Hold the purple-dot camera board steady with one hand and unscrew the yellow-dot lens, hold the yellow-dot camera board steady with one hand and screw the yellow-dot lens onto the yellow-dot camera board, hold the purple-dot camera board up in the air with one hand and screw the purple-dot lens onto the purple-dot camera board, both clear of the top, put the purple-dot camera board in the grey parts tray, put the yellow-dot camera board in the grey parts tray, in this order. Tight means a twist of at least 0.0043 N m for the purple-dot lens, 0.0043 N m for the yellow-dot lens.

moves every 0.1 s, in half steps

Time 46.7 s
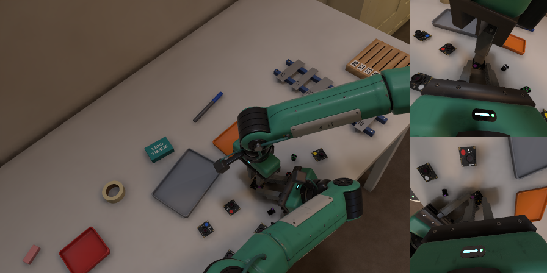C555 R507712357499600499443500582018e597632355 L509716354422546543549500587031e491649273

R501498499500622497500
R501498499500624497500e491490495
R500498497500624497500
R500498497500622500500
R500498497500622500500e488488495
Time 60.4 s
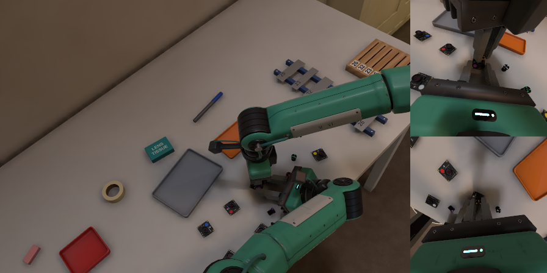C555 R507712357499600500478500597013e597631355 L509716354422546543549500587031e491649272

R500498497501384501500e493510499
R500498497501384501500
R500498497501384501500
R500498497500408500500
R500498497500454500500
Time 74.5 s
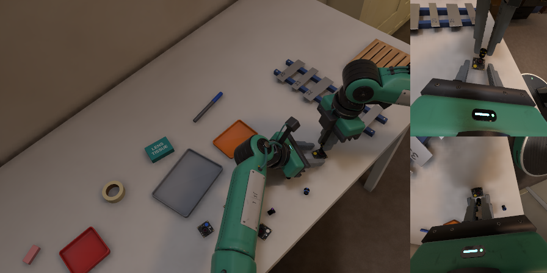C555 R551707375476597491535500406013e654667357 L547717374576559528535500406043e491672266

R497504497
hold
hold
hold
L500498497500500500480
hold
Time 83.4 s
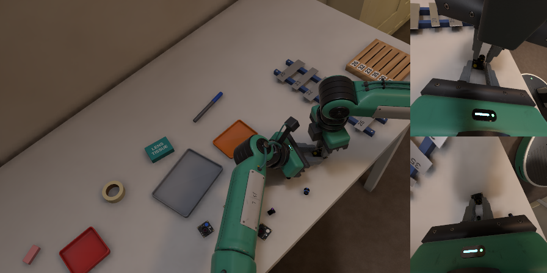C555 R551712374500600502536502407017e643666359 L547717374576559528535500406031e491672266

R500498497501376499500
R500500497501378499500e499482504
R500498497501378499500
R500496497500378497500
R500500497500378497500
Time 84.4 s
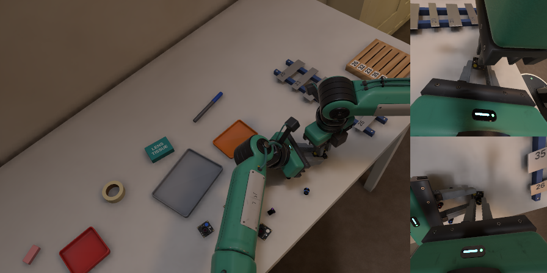C555 R551712374499600503587499549014e643659361 L547717373576558528535500406031e491672266

R501498496499596501497
R500498497500620503500
R500498497500622503500
R500498497500622503500e494512498
R500498497499622501500
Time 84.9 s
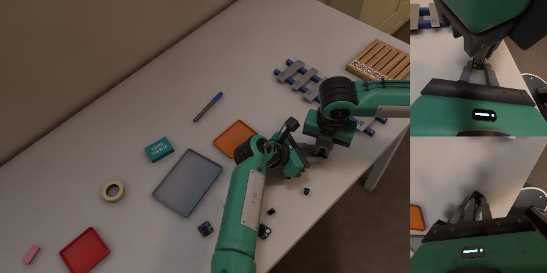C555 R551712374499600503585502447013e643663360 L547717374576558528534500406031e491672266

R500498497499622501496
R500498497501622501509
R500498497501622501500
R500498497500622503500e493514496
R500498497500624503500
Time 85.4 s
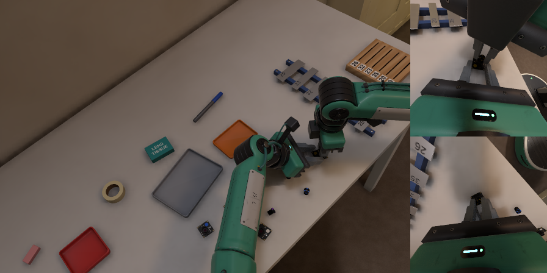C555 R551712374500600503501503400013e642667359 L547717374576558528534500406031e491672266

R500498497500622503500
R500498497500622503500
R500498497500622503500e494518495
R500498497499622504500
R500498497500614503500
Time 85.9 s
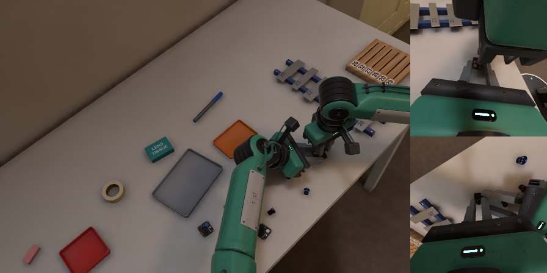C555 R551712374499600503407501464013e642672357 L547717374576558528534500406031e491672266

R500498497499574501500
R500498497500530500500
hold
hold
R500498497500452500510
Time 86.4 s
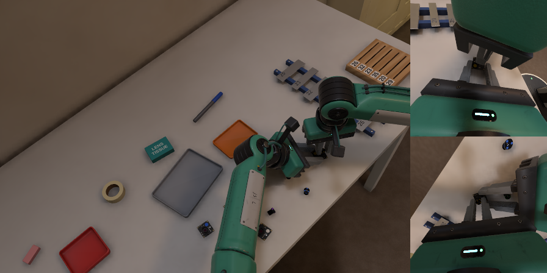C555 R551712374500600503401500483013e641674357 L547717374576558528535500406031e491672266

R500496497499406499504e502480507
R500496497500386497500
R500496497501386499500
R500496497501386499500
R501498499500384497500
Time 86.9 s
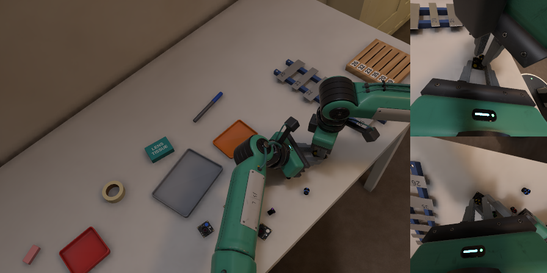C555 R551712374499600503463502407017e642669358 L547717374576559528535500406031e491672266

R501498499500384497500e498482506
R500498497500384497500
R500498497501384499500
R500498497501386499500
R500498497501384499500e499482504
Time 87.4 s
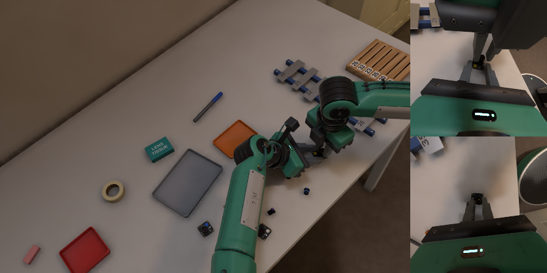C555 R551712374499600503554503416017e643665359 L547717374576559528535500406031e491672266

R500498497500384497500
R500498497501384499500
R500500497501384499500
R500500497501386499500
R499498499500394497500
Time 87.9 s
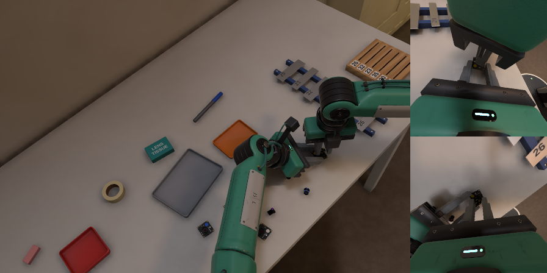C555 R551712374499600503599501514017e643662360 L547717374576559528535500406031e491672266

R501498499501430499500e495490503
R500498497501480499497
R501498499501542501496
R500498497500590503500
R500498497500612503497
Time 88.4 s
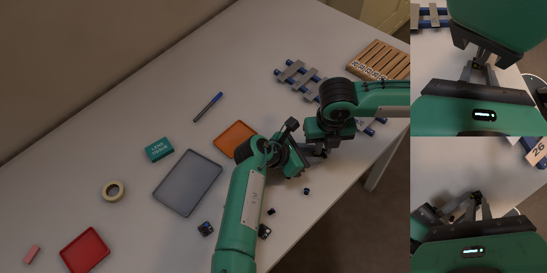C555 R551712374499600503600501493014e643661360 L547717374576559528535500406031e491672266

R500498497499616501500e494510498
R500498497500616503496
R500498497500616503509
R500498497499616501500
R500498497499606501500
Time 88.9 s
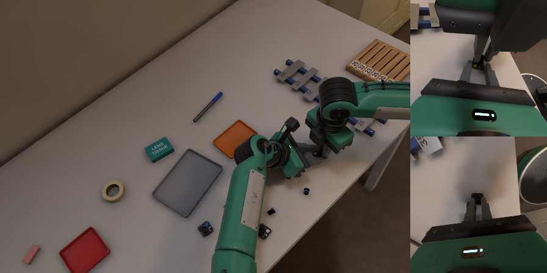C555 R551712374499600503552503415013e643665359 L547717374576559528534500406031e491672266

R500498497500568500500
R500498497500518500510
R500496497500458500504
R501496499501412499497e500482506
R500496497501388499500
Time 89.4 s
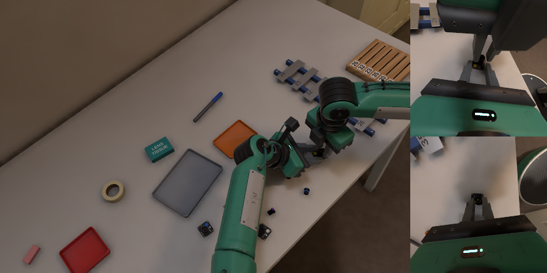C555 R551712374499600503554503416019e643665359 L547717374576559528535500406031e491672266

R500496497500384497500
R500496497500384497497
R501500499500384497500
R500500497501384499500
R499498499501392499500e497486503
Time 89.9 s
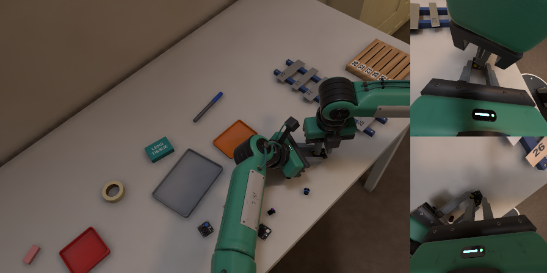C555 R551712374499600503599500514017e643662360 L547717374576559528535500406031e491672266

R500498497501430499500
R501498499500480500497
R500498497499542501496
R500496497500590503500
R500496497501612501497
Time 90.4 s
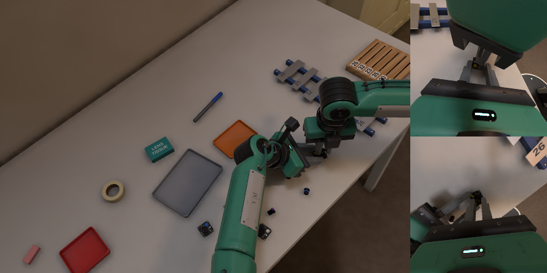C555 R551712374499600503600501493013e643661360 L547717374576558528535500406031e491672266

R500498497500616503500e493508499
R500498497500616503496
R501498499499616501509
R501498499499616501500
R500496497500608503500
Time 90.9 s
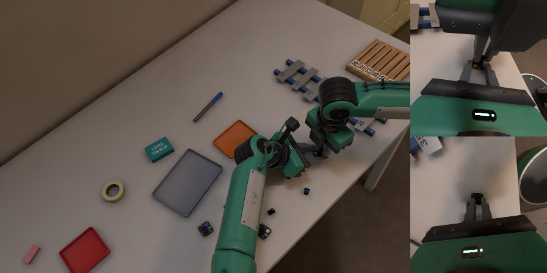C555 R551712374499600503544503410013e643665359 L547717374576558528535500406031e491672266

R500496497501568501500
R500496497500518500510
R500496497500458497504
R500498497500410497497
R500498497500388497500e499482504
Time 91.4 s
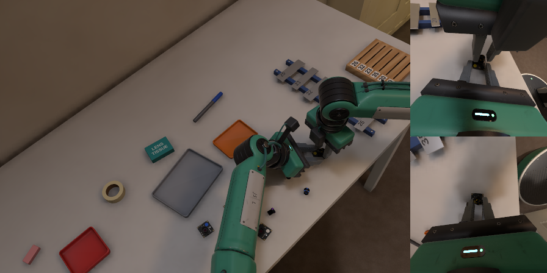C555 R551712374500600503554503416020e643665359 L547717374576558528535500406031e491672266

R500496497501386499500
R500496497501386499497
R500500497500384497500
R501500499500384497500
R500498497501392499500
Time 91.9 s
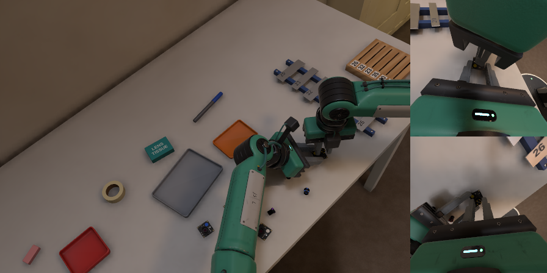C555 R551712374499600503599500515017e643661360 L547717374576558528535500406031e491672266

R500498497501432499500
R500498497500482500497
R500498497500542500496e496496502
R500498497500588503500
R500498497500610503497
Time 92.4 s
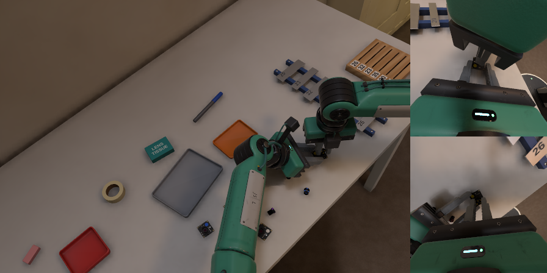C555 R551712374499600503600501503014e643661360 L547717374576558528535500406031e491672266

R501498499500616503500
R501498499499616501496
R500498497499614501509
R500498497500614503500
R500498497500608503500e494510498
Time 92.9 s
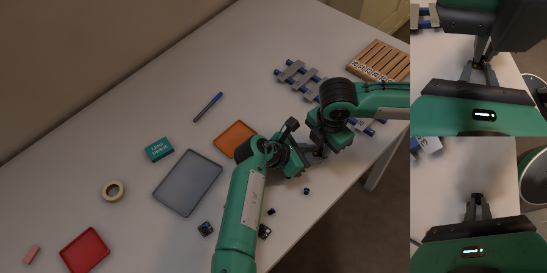C555 R551713374499600503553503415013e643665359 L547717374576558528534500406031e491672266

R500498497500570500500
hold
R500498497500504500500
hold
R501498499500500500510
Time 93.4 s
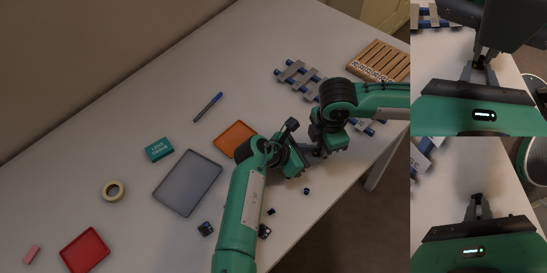C555 R551713374499600503524503403014e643666359 L547717374576558528534500406031e491672266

R500498497500500500504
R500496497500498500500
R500496497500488500500
R500496497500480500500
R500498497500484500500
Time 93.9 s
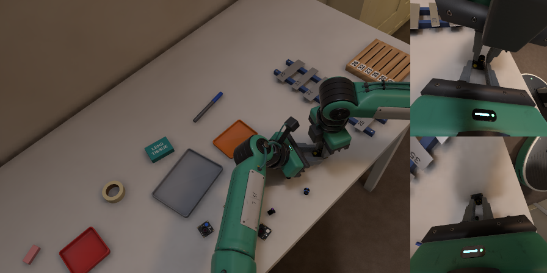C555 R551712374499600503533503406017e643665359 L547717374576558528535500406031e491672266

hold
hold
R500498497500500500492
hold
R500498497
hold
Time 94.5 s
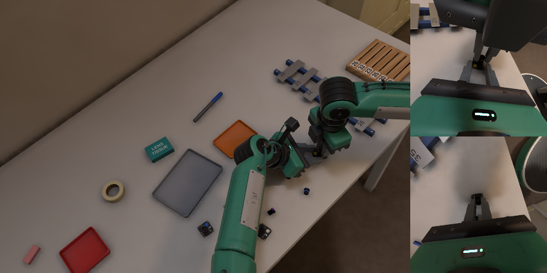C555 R551712374499600502534503406013e643665359 L547717374576559528534500406031e491672266

R500498497500500500496 L500498497500500500510
R500498497500500500504 L500498497500500500509
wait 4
L500496497
hold
hold
L501496496
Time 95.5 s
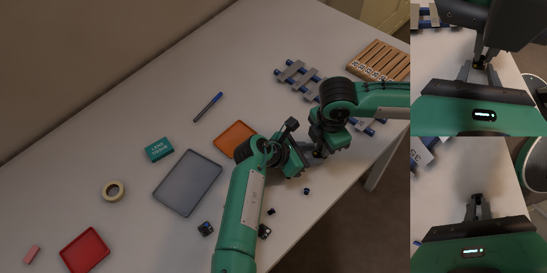C555 R551712374499600502534502406013e643665359 L547717374576559528534500406040e491672267

hold
hold
hold
R499496499
R499494499499498499500
R499494499497498497500
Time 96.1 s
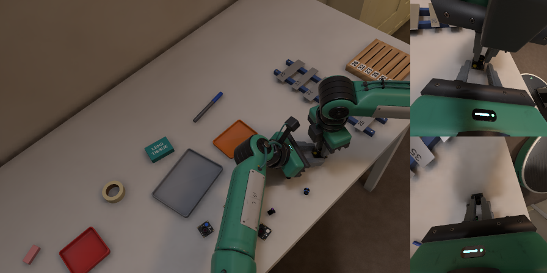C555 R551712374500600501535501406013e643665359 L547716374576559528534500406040e491672266

R500494497496498499500
hold
R500496497499500499500
hold
L500498497500500500483
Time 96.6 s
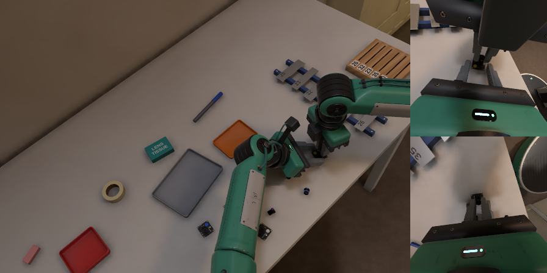C555 R550712374501600499536499407013e642665359 L547716373576559528534500406039e491672266

hold
L500496497
hold
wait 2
R500498497500500500510
R500498497500500500505
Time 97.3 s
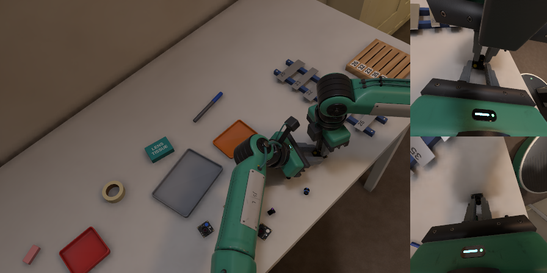C555 R550712374500600499536499407022e642665359 L547716374576559528534500406031e491672266

hold
hold
R500498497500476500500
R500496497501432501500
R500496497501398501500
